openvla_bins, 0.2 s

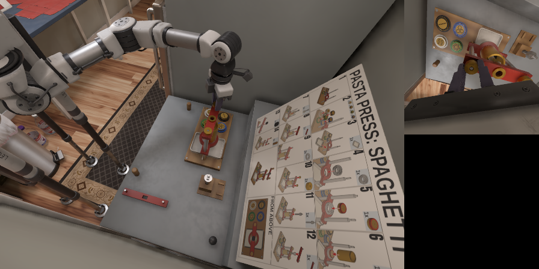R 53 -113 688, -6 54 84, 27 82 -51, 26. Camera 753, 6 -54 -84

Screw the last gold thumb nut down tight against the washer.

128 128 128 124 164 184 95
